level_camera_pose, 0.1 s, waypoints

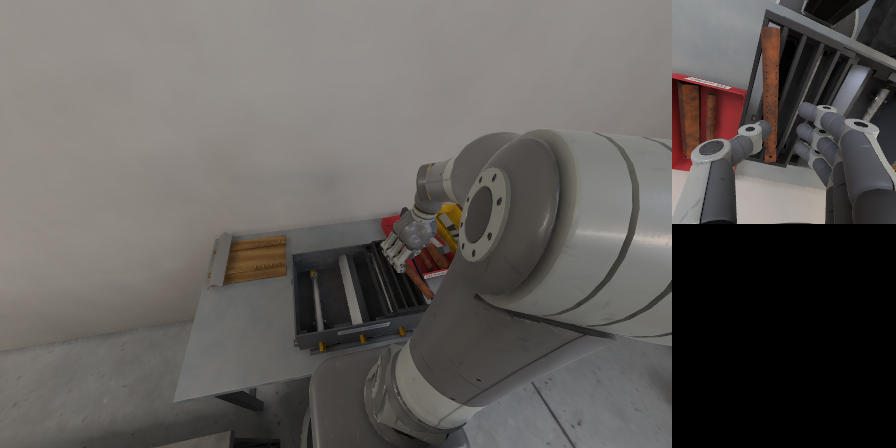R 212 573 413, -6 100 -1, -90 -6 -44, 34, tips 0 -30 176, 30 27 179, 0 28 179, -30 27 178. Base. Camera 788, 0 72 70, 100 0 0
R553643353494600499410494456034t500500500i500500500m500500500r500500500 B500500500

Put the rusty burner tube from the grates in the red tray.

R558647354497600499411497454034i500499500 B499500500
